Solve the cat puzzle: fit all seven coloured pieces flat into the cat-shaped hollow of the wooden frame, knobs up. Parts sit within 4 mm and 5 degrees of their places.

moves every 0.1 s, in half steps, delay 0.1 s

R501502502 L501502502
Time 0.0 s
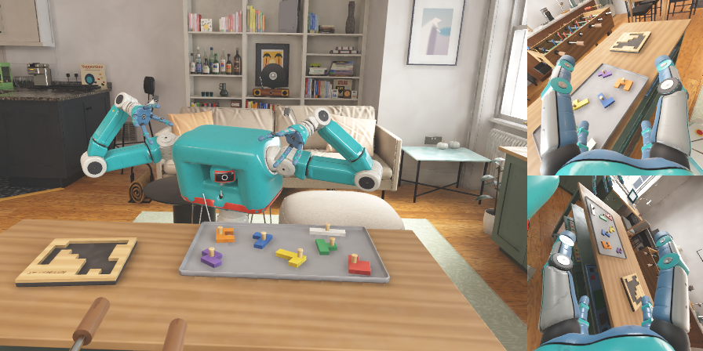C516 R399562636568529432431492428126t500427623i572500623m500572623r428500623e326610667 L512573581433539437426459554126t500573623i573500623m500427623r427500623e599605619

R501498502e495486507 L501498502
R501490502e489476523 L503488501e500480500
R500480504e485464537 L501478502e504468507
R502472504498500501500e487454540 L502472504e506456512
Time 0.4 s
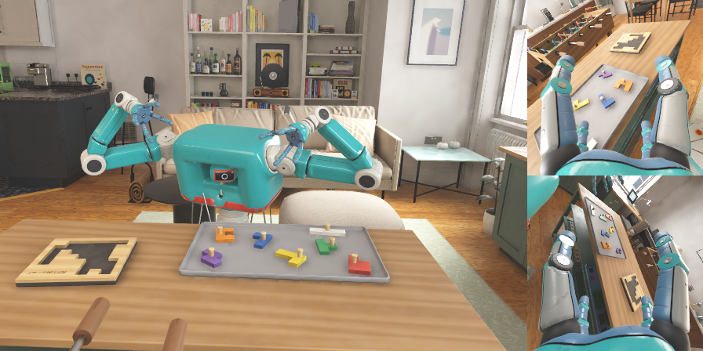C516 R399559637568529433431492428126t500427623i572500623m500572623r428500623e324606671 L512570581432539437426459554126t500573623i573500623m500427623r427500623e599602620

R501464502e489446539 L502464504498500501500e505450511
R501454502e491436536 L501456502e500448496
R502456504e495440530 L501456502e495450487
R501458502e497444526 L500458500e496452488
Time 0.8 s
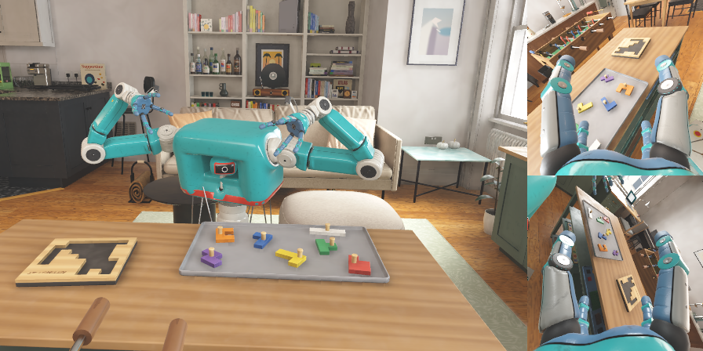C516 R400550637568529432432491428126t500427623i572500623m500572623r428500623e323595679 L512561582432538437427459554126t500573623i573500623m500427623r427500623e600593620

R498458501e498444523 L500458500e497450490
R500462500e498450519 L501464502e498454492
R500468500e499454516 L501468502e499458494
R501470502e500458513 L501470502e498460496
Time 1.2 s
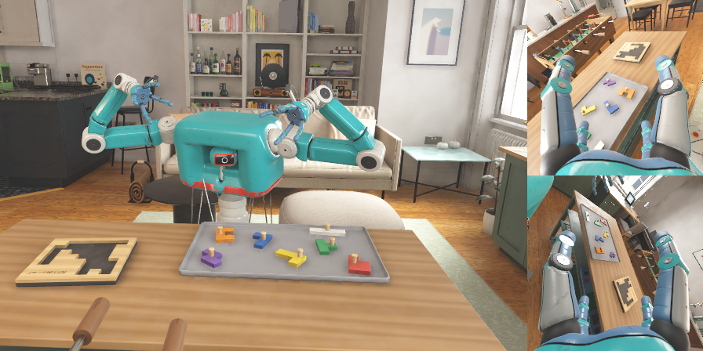C516 R400541637568529432432491428126t500427623i572500623m500572623r428500623e322586684 L512552582432538437427459554126t500573623i573500623m500427623r427500623e600584619

R501466502e500454513 L500466500e498456492
R501464502e500450513 L500464500e498454492
R500468500e500456513 L501468502e497458495
R498466501e502454513 L501466502e498456496
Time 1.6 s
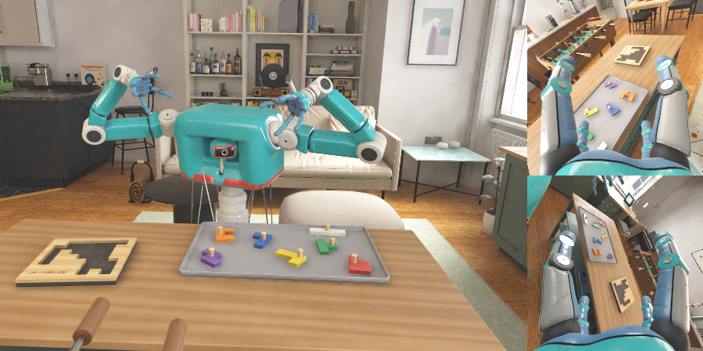C516 R400533637568529432432491428126t500427623i572500623m500572623r428500623e323577687 L512544582432538437427459554126t500573623i573500623m500427623r427500623e599577618

R501464502e500452513 L500464500e498454496
R501462502e500448513 L500462500e496452493
R500462500e500446513 L500460500e496452493
R500464500e500450513 L500464500e497454495
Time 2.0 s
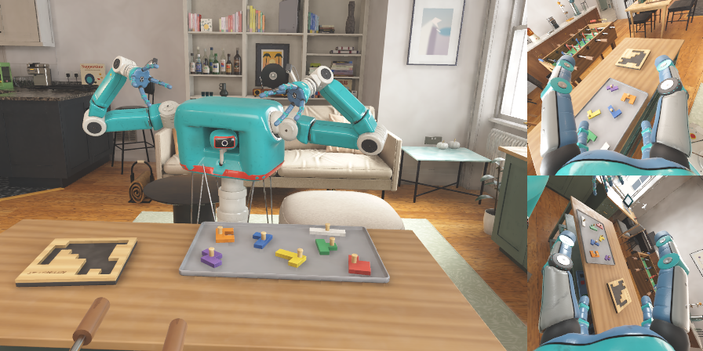C516 R399524637568529432432491428126t500427623i572500623m500572623r428500623e323568691 L512535581432538437427459554126t500573623i573500623m500427623r427500623e599568618

R500462500e501448511 L500462500e497452495
R500462500e501448511 L501462502e496452493
R498462501e501448511 L500462500e496454493
R498462501e501450511 L500464500e496454493
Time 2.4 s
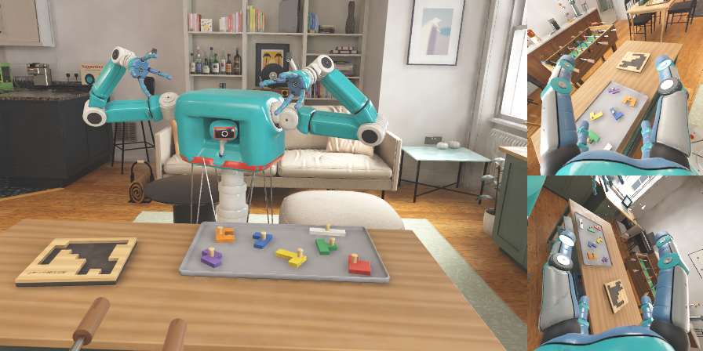C516 R399516637568529432432491428126t500427623i572500623m500572623r428500623e323558693 L512527581432538437427459554126t500573623i573500623m500427623r427500623e598560617

R500460500e500444513 L500462500502500499500e495452491
R500462500e499444516 L501462502e495452489
R500468500502500499500e498450514 L500466500e495460489
R500476500e500458513 L500474500e495468491
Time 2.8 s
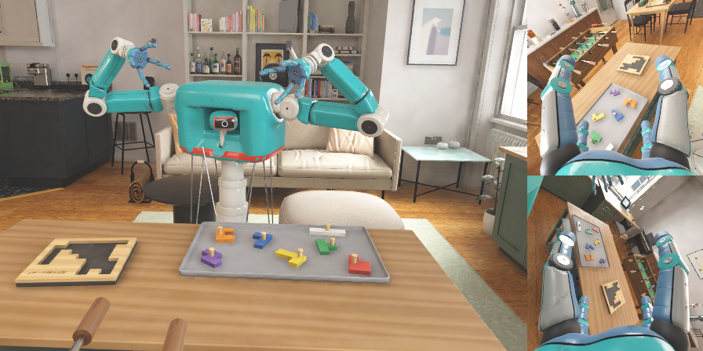C516 R399507637568529433432492428126t500427623i572500623m500572623r428500623e323548697 L512518581433539437426459554126t500573623i573500623m500427623r427500623e597552615

R500484500e498466514 L500484500e493478490
R501494502e499478512 Le491488487
hold
hold
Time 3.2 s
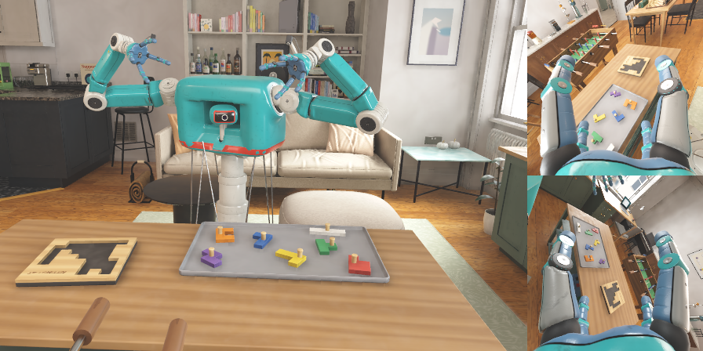C516 R399505636568529433432492428126t500427623i572500623m500572623r428500623e323545700 L512516581433539437426459554126t500573623i573500623m500427623r427500623e596551613

hold
hold
hold
B504500492
B511500478
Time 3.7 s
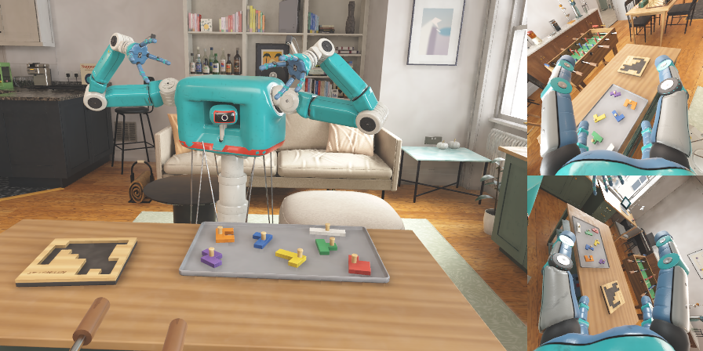C516 R399505637568529432431492428126t500427623i572500623m500572623r428500623e322545700 L511516581432539437427459554126t500573623i573500623m500427623r427500623e595551612

B519499460
R495504498 L495504496 B525499445
L496502497 B530498435
B532497432
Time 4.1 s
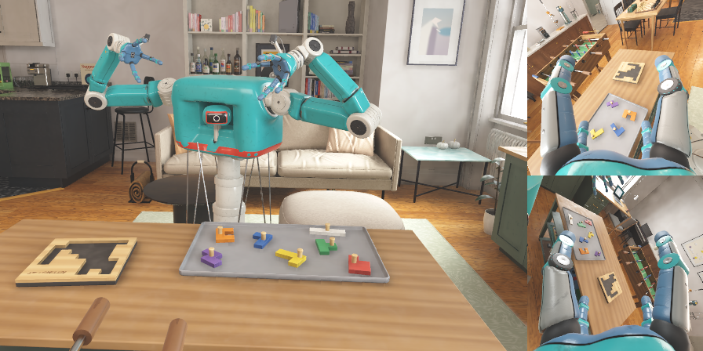C516 R387505637557529423422492438126t500427623i572500623m500572623r428500623e321545711 L491516565424539448435459564126t500573623i573500623m500427623r427500623e579551586

B534495433
B529496440
B521499450
B512499456
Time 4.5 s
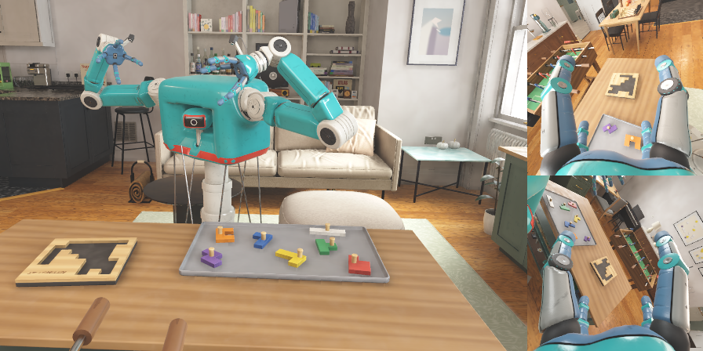C516 R372506634546530416414493450126t500427623i572500623m500572623r428500623e318545724 L464518548418540459444458572126t500573623i573500623m500427623r427500623e555549560

B502500465
hold
hold
L506506486
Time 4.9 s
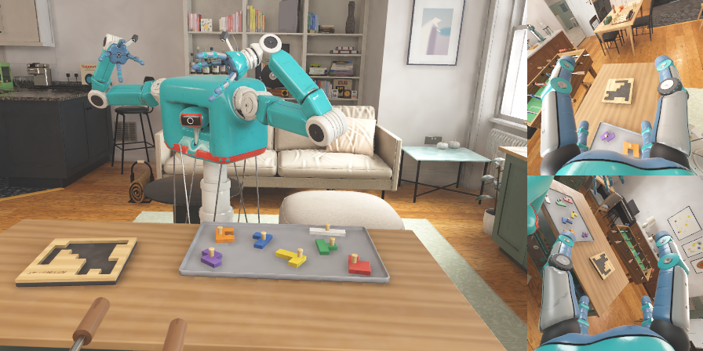C516 R373505645541529414411491455126t500427623i572500623m500572623r428500623e321545731 L460515555416538463448460575126t500573623i573500623m500427623r427500623e549550555

L494504488
hold
R502500508
hold
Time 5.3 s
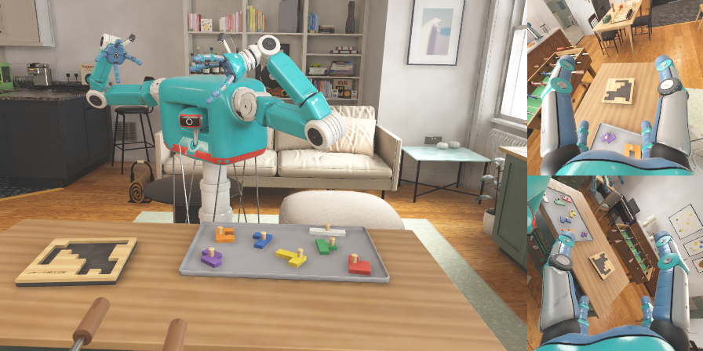C516 R370505640541530414411493455126t500427623i572500623m500572623r428500623e321545731 L458517549416540464448458575126t500573623i573500623m500427623r427500623e549550554

R505498527
hold
R497504499500500500500 L500506496t500497500i497500500m500503500r503500500 B500500500
L508508494505498497500t500489500i489500500m500511500r511500500
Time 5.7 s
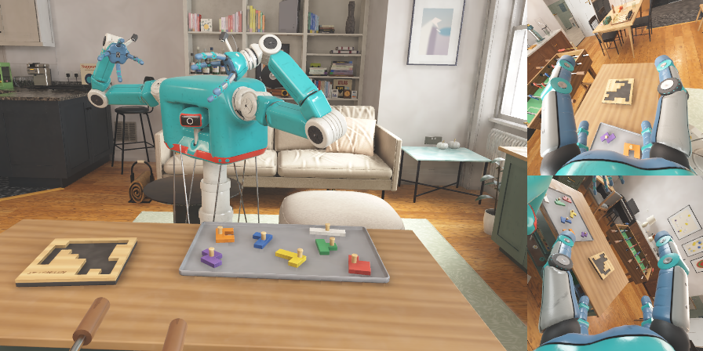C516 R371505641541530414411492455126t500427623i572500623m500572623r428500623e321544731 L458517551416539463448459575126t500572623i572500623m500428623r428500623e548550554

L515504503509496495500t500488500i488500500m500512500r512500500
L525508496521492492500t500490500i489500500m500511500r511500500
L538520478534486487500t500493500i489500500m500511500r511500500
L551536459537474484500t500494500i489500500m500511500r511500500
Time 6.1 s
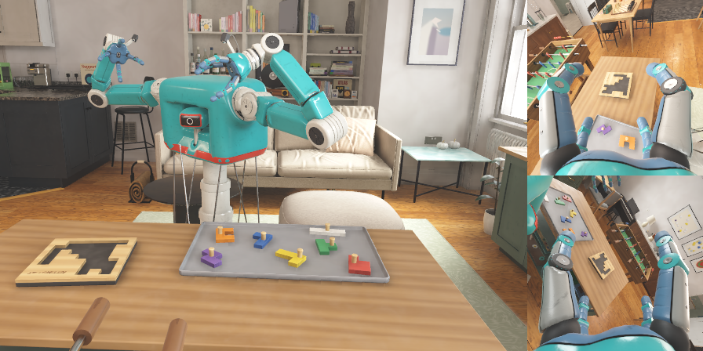C516 R371505643541529413411491455126t500427623i572500623m500572623r428500623e321545731 L464520548421550464441452564104t500559623i558500623m500442623r442500623e550551555

L560546454534464483500t500495500i489500500m500511500r511500500
L564552458526458489500t500495500i489500500m500511500r511500500
L567556459518454495500t500493500i489500500m500511500r511500500
L566560458515454503500t500492500i489500500m500511500r511500500e524544539
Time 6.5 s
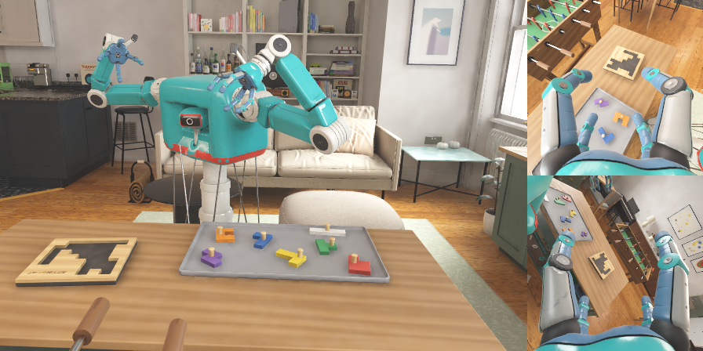C516 R371505642541529414411491455126t500427623i572500623m500572623r428500623e321545731 L477531536438564454422447533084t500552624i546500623m500454624r454500624e553558560

L563562457515456508500t500491500i488500500m500512500r512500500e533542553
L564562458515456512500t500491500i488500500m500512500r512500500e526544552
L565560460514458515500t500491500i488500500m500512500r512500500e514548545
R500502509 L563560461514458518500t500488500i487500500m500513500r513500500
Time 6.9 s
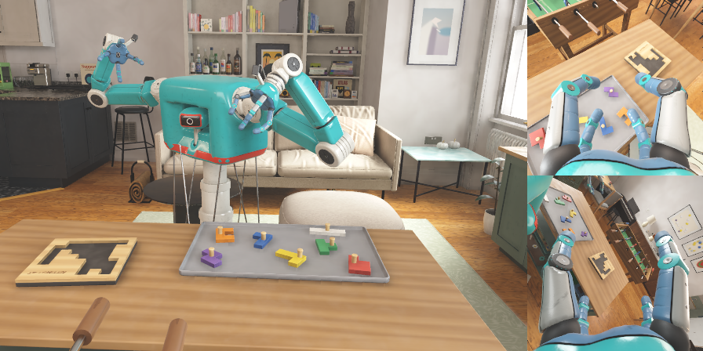C516 R371505642541529414411491455126t500427623i572500623m500572623r428500623e321545731 L491545525449565443421438500060t500541624i532500624m500468624r468500624e559571574

L561562462514458518500t500488500i489500500m500511500r511500500
L562562464514460520500t500487499i494500499m500506499r506500499
L561562466515460521500t500487499i496500499m500504499r504500499
L562562471514460522500t500493498i489500496m500511496r511500496
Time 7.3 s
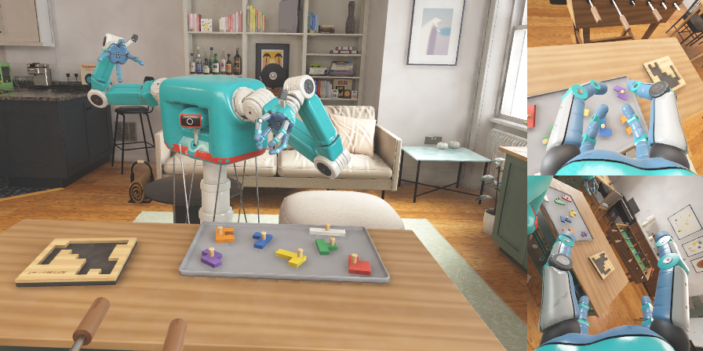C516 R371505642541529414411492455126t500427623i572500623m500572623r428500623e321545731 L505559516458565436436429470036t500527623i523500623m500477623r477500623e559583586

L560562472514460522500t500499500i499500500m500501500r501500500
L561562474513460525500t500497499i496500498m500505498r505500498
L561564474514462527500t500488495i487500493m500513493r513500493
L560564476514462527500t500497500i502500501m500497501r497500501
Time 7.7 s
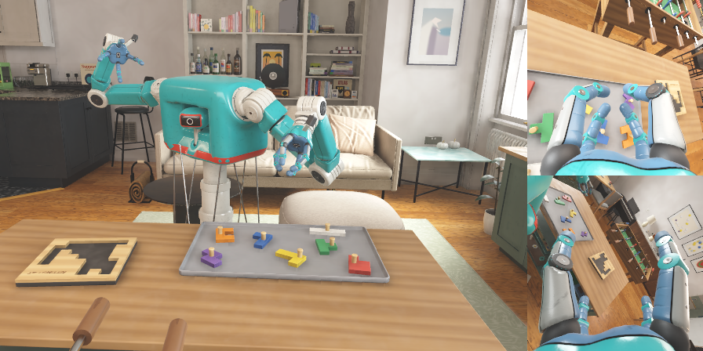C516 R371505642541529414411492455126t500427623i572500623m500572623r428500623e321545731 L518572509466565432463424447023t500521621i516500621m500484621r484500621e555592596

L557562480511462526500t500497499i494500498m500506498r506500498
L557562484511460526500t500505504i509500505m500491505r491500505
L557564484512460528500t500503502e462530488
L558564486510462529500i507500503r493500503e461530484
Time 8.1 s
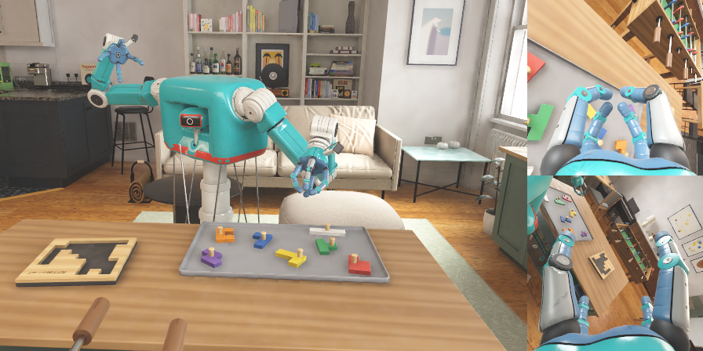C516 R371505642541529414411491455126t500427623i572500623m500572623r428500623e321545731 L531586504473565429496425434024t500520623i518500622m500483622r483500622e549600601

L556562487508462529500m500496501e462526483
L555562490510462529500e465520480
L556564492513462529500e469516473
L556562492524462526500e484502454
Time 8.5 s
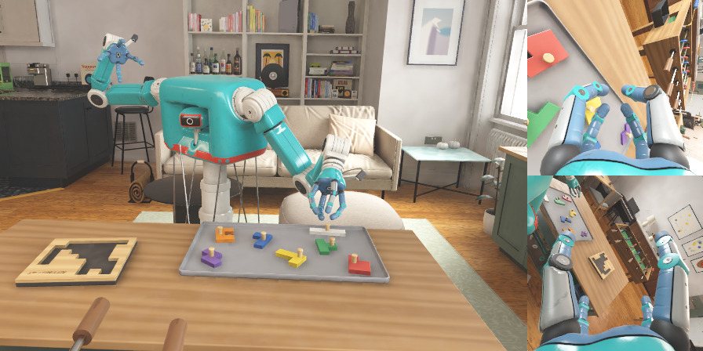C516 R371505642541529414411491455126t500427623i572500623m500572623r428500623e321545731 L544599501480565427531434432029t500521623i521500623m500479623r479500623e543605603

L555560492540462522500
L554556491562458516500
L553552489579456509500e551414389
L546540490583458500500e565380386
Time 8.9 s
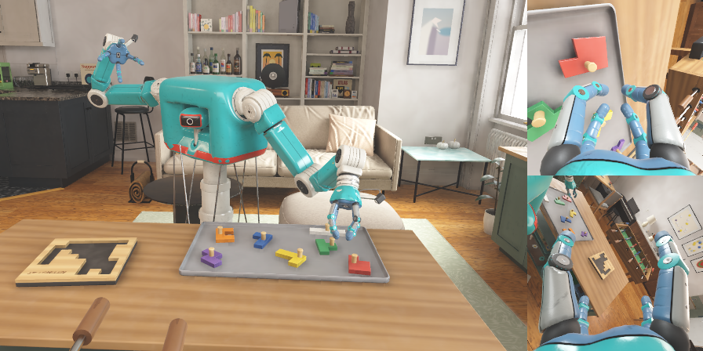C516 R371505642541529414411492455126t500427623i572500623m500572623r428500623e321545731 L555612498488589456560471426029t500521623i521500623m500479623r479500623e549597590

L543532496579462491500e547368384
L532520502557472489500e509398394
L520508503534482492500e485434418
L507504505518490495500e479464441
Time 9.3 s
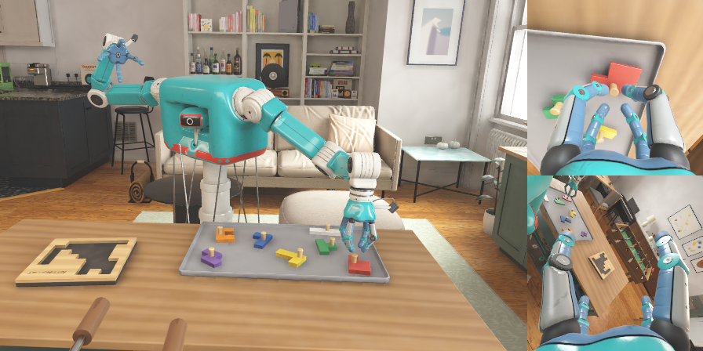C516 R371505642541529414411492455126t500427623i572500623m500572623r428500623e321545731 L563617498500600498575499434029t500521623i521500623m500479623r479500623e557576575

hold
hold
hold
hold
hold
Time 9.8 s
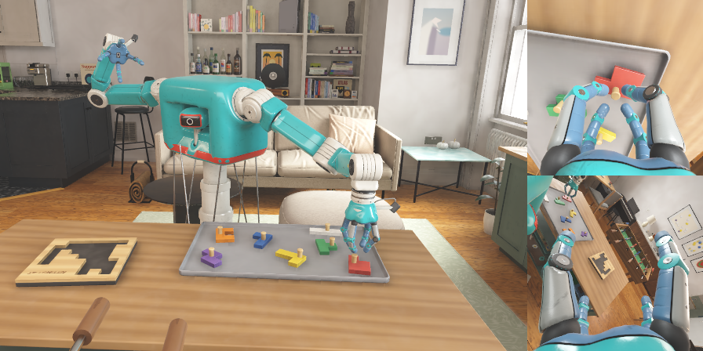C516 R371505642541529414411491455126t500427623i572500623m500572623r428500623e321545731 L563617498501600500576500435029t500521623i521500623m500479623r479500623e557575574

hold
L497504508
hold
hold
L496502506
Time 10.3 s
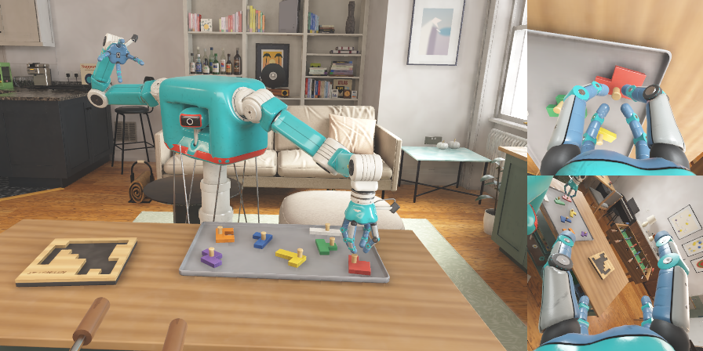C516 R371505642541529414411491455126t500427623i572500623m500572623r428500623e321545731 L563618498500600500576500435029t500521623i521500623m500479623r479500623e557575574

L494502505
L491506505
L490512503
L488518504
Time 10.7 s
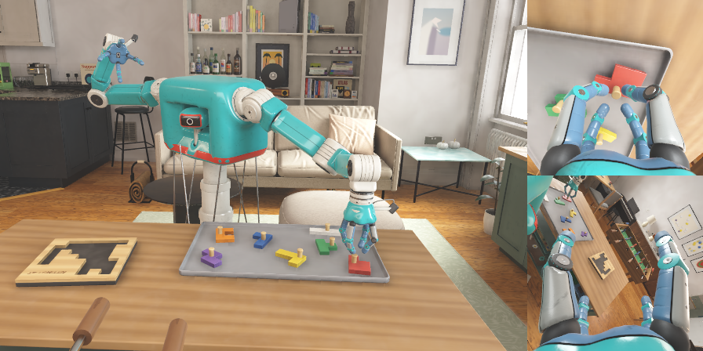C516 R371505642541529414411491455126t500427623i572500623m500572623r428500623e321545731 L562619498500600500576500435029t500521623i521500623m500479623r479500623e557576574

L491522505
L494526505
L495524507
L496520506t500497500i497500500m500504500r503500500
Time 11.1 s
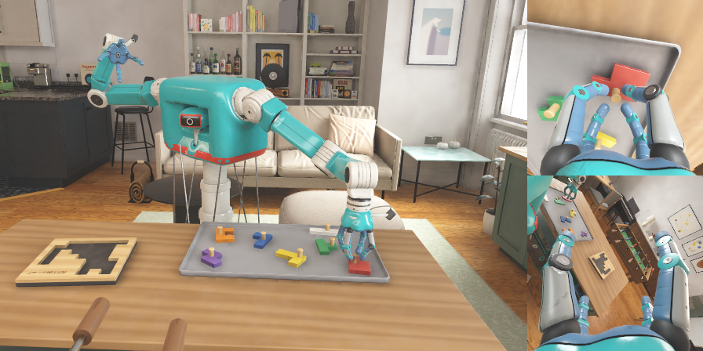C516 R371505642541529414411491455126t500427623i572500623m500572623r428500623e321545731 L561623498500600500576500435029t500521623i521500623m500479623r479500623e556578575

L498516505t500496499i493500498m500506498r507500498
L498510505t500497500i497500500m500503500r503500500
Lt500495498i492500497m500508497r508500497
Lt500501500i501500500m500499500r499500500
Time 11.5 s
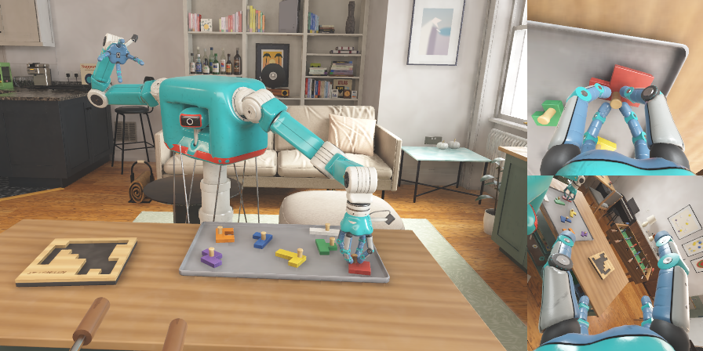C516 R371505642541529414411491455126t500427623i572500623m500572623r428500623e321545731 L561626498500600500576500435020t500517623i516500623m500483622r484500623e555578575

L498502505t500496499i494500498m500506498r506500498
Lt500499501i500500501m500500501r500500501
Lt500497501i498500501m500502501r502500501
Lt500497501i498500502m500501502r502500502
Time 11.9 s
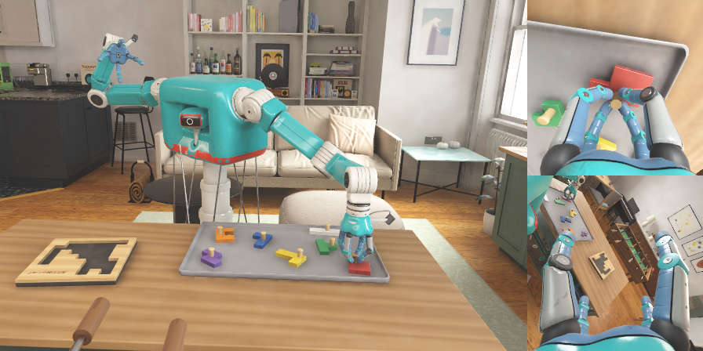C516 R371505642541529414411491455126t500427623i572500623m500572623r428500623e321545731 L561626498500600500576500435015t500515623i514500622m500486622r486500622e555578575

Lt500496501i497500501m500503501r503500501
Lt500495500i496500500m500504500r504500500
Lt500495500i494500500m500505500r506500500
Lt500498499i498500499m500502499r502500499
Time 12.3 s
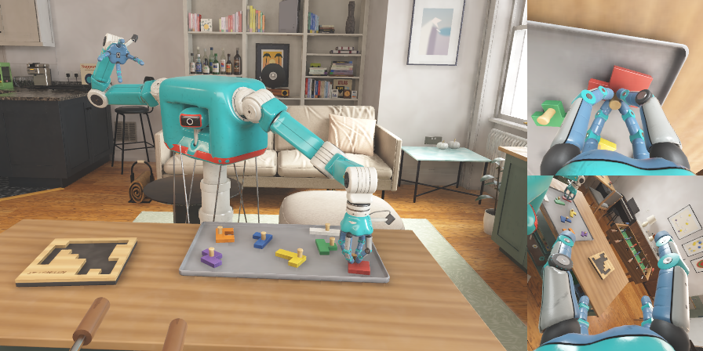C516 R371505642541529414411491455126t500427623i572500623m500572623r428500623e321545731 L561626498500600500576500435010t500512624i512500624m500488624r488500624e555578575

Lt500492496i489500494m500511494r511500494
Lt500486491i480500486m500519487r520500486
Lt500483489i475500483m500524484r525500483
Li476500484r524500484
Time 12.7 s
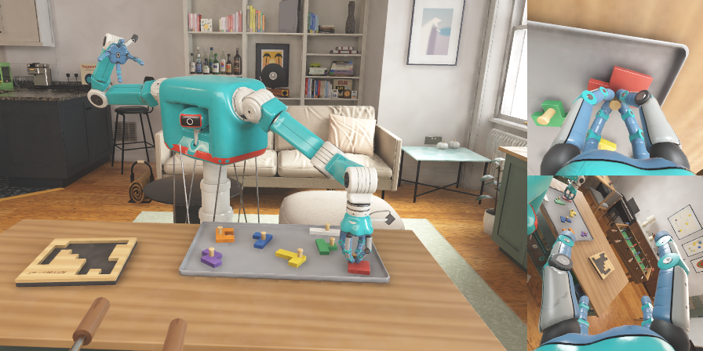C516 R371505642541529414411492455126t500427623i572500623m500572623r428500623e321545731 L561626498500600500576500435007t500510623i510500623m500490622r490500623e555578575

Li477500484m500522485r523500484
hold
hold
L498496505
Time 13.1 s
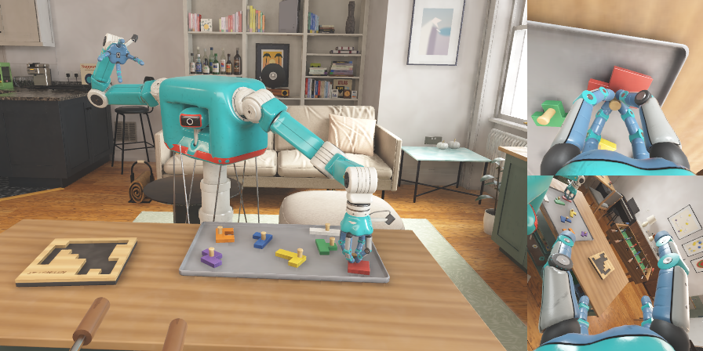C516 R371505642541529414411491455126t500427623i572500623m500572623r428500623e321545731 L561626498500600500576500435007t500510623i510500623m500490622r490500623e555578575

L498490505
L498476505
L496466506
L493456508498502501500
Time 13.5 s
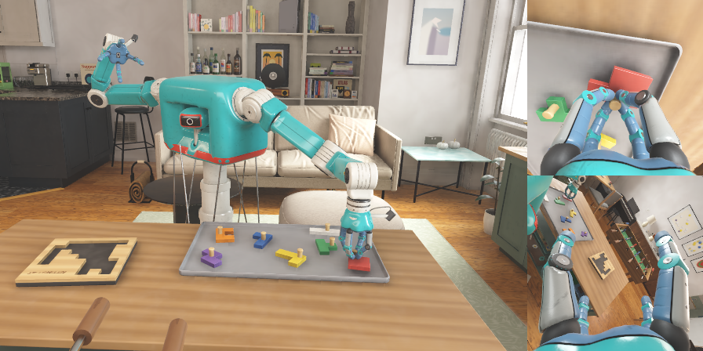C516 R371505642541529414411491455126t500427623i572500623m500572623r428500623e321545731 L561621498500600500576500435007t500510623i510500623m500490622r490500623e556577575

L486452507498504501500e498464470
L462456508501508502500e501458470
L437464512500514500500e501458470
L408478518500520500500e498458470
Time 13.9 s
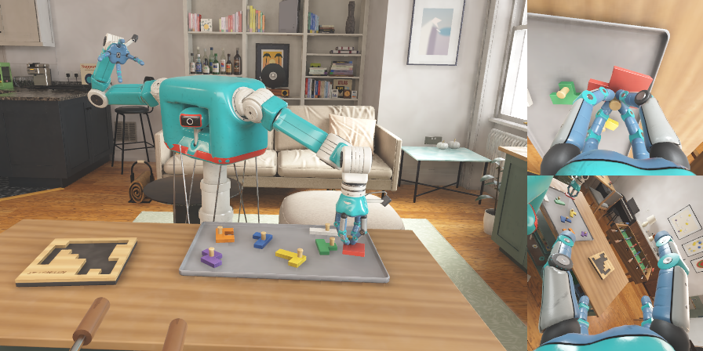C516 R371505642541529414411491455126t500427623i572500623m500572623r428500623e321545731 L553611499501600500572499430007t500510623i510500623m500490622r490500623e561570576

L387490521498526501500e486470460
L379498523499528503500
L374500521501528502500e464486442
L374500521500528500500e458484434
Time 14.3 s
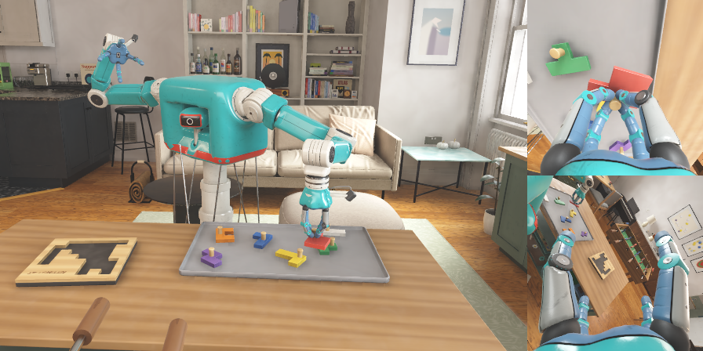C516 R371505642541529414411491455126t500427623i572500623m500572623r428500623e321545731 L527610502500600499556499417007t500510623i510500623m500490622r490500623e561565573

L377500522500528500500
L377500522499528503500
L374498521499528503500
L374498521498528501500e418502423
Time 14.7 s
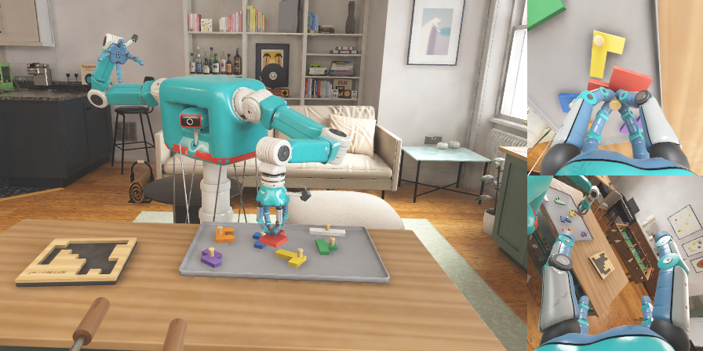C516 R371505642541529413411491455126t500427623i572500623m500572623r428500623e321545731 L500610506501600499538499408007t500510623i510500623m500490622r490500623e553565563

L376498521498528501500e411500422
L377498522500528500500e398516428
L377498522500528500500e389520431
L374498521498528501500e382516436
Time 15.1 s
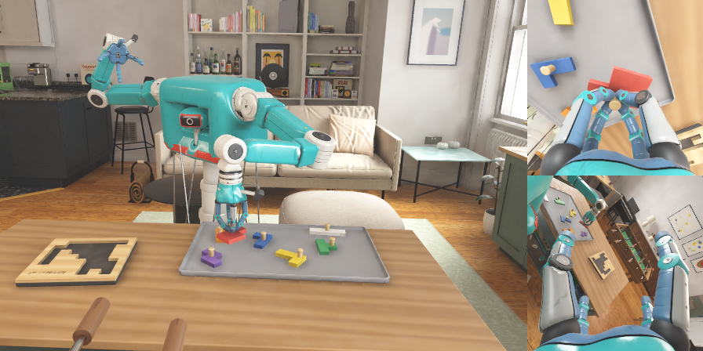C516 R371505642541530413411491455126t500427623i572500623m500572623r428500623e321544731 L473610510501600499518498402007t500510623i510500623m500490622r490500623e537565550

L375500523498528501500e375518444
L372498522501528502500e370510452
L374498521501528502500
L377498522498528501500
